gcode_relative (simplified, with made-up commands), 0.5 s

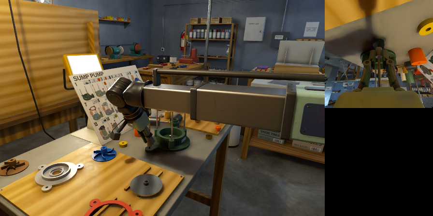R 776 -90 42, -12 -46 -88, 97 -24 0, 16. Base. Camera 372 487 406, 49 -81 -32, -86 -52 2

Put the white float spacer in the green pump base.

G91 G1 X0.3 Y-0.3 Z-3.9 A0.0 B0.0 C0.0 S27.0
